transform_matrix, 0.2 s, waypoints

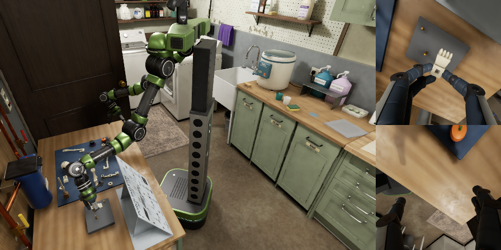R 559 40 110, 0 0 -100, 100 0 0, 126, tips 0 -75 146, 12 74 147, -12 74 147. L 255 761 118, 7 -2 -100, -93 37 -7, 12, tips 0 15 145, 12 -18 147, -12 -11 145. Base. Camera -373 1269 1069, 23 -80 -55, -96 -28 2
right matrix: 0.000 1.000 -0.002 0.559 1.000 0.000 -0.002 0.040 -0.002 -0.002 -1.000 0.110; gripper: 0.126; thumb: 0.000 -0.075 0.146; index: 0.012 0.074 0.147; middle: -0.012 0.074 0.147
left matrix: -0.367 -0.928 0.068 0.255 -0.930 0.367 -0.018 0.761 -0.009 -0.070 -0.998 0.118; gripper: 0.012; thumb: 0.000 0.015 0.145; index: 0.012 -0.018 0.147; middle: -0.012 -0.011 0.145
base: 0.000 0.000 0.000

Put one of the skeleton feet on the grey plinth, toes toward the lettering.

right matrix: 0.000 1.000 -0.001 0.558 1.000 0.000 -0.001 0.039 -0.001 -0.001 -1.000 0.110
left matrix: -0.399 -0.916 0.037 0.254 -0.917 0.398 -0.040 0.768 0.022 -0.050 -0.999 0.098; gripper: 0.000; thumb: 0.000 0.009 0.143; index: 0.012 -0.011 0.145; middle: -0.012 -0.012 0.145
base: 0.000 0.001 0.000
